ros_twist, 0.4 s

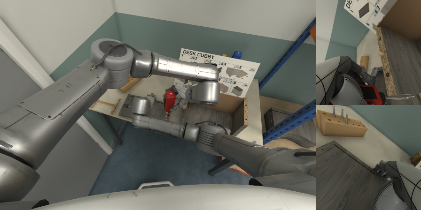R 609 17 806, -2 1 -100, 94 -35 -3, 104, tips 6 -37 116, 25 137 118, 7 136 118, -12 136 115. L 520 -104 985, -9 53 -85, -99 -12 3, 35, tips 14 -22 134, 27 -73 135, 7 -74 135, -11 -75 131. Base. Head -5 56. Camera 125 -7 1575, 56 -5 -83, -9 -100 0

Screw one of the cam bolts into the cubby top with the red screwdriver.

right_twist: {linear: {x: 0.000, y: 0.000, z: 0.000}, angular: {x: 0.00, y: 0.00, z: 0.00}}
right_gripper: {position: 0.104}
right_thumb: {thumb_x: 0.000, thumb_y: 0.000, thumb_z: 0.000}
right_index: {index_x: 0.000, index_y: 0.000, index_z: 0.000}
right_middle: {middle_x: 0.000, middle_y: 0.000, middle_z: 0.000}
right_ring: {ring_x: 0.000, ring_y: 0.000, ring_z: 0.000}
left_twist: {linear: {x: -0.001, y: -0.003, z: 0.000}, angular: {x: 0.00, y: 0.00, z: 0.00}}
left_gripper: {position: 0.020}
left_thumb: {thumb_x: 0.000, thumb_y: 0.000, thumb_z: 0.000}
left_index: {index_x: 0.000, index_y: 0.000, index_z: 0.000}
left_middle: {middle_x: 0.000, middle_y: 0.000, middle_z: 0.000}
left_ring: {ring_x: 0.000, ring_y: 0.000, ring_z: 0.000}
cmd_vel: {linear: {x: 0.000, y: 0.000}, angular: {z: 0.000}}
head: {pan: 0.00, tilt: 0.00}
